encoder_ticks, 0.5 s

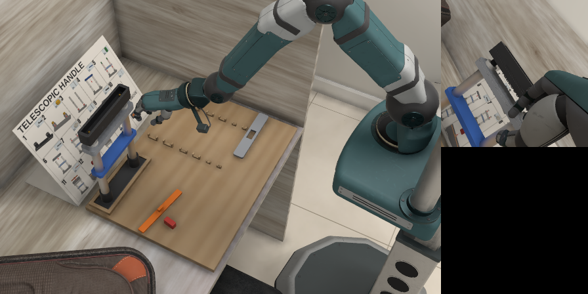R joints -24 36 114 -31 -10, 627 268 301, 42 8 -90, 77 50 40, 12, tips 15 28 124, 16 66 125, 6 43 74. Torso joints 744. Base. Camera -82 989 1456, 34 -51 -79, -83 -56 1
1770,2452,3347,1693,1937,12,15,28,124,16,66,125,6,43,74,744,0,0,2048

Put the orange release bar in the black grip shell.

1754,2551,3335,1678,2182,12,15,28,124,15,66,125,6,43,74,744,0,0,2048
